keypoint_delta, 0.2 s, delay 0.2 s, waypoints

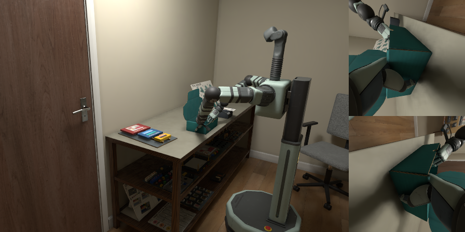R 306 615 1871, -39 84 37, -54 12 -83, 6, tips 13 32 103, 17 49 103, 4 52 103, -10 49 101. L 180 610 1675, -41 85 32, -42 14 -90, 5, tips 12 -28 104, 17 -44 103, 4 -47 103, -10 -49 101. Base. Camera 1413, 1 29 96, 100 -2 0

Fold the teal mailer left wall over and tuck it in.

R502508502495499495502498504t503514495i500492497m500500500r500499499 L507510511483495475480504466t502479492i500506497m500501499r500502499 B500500500
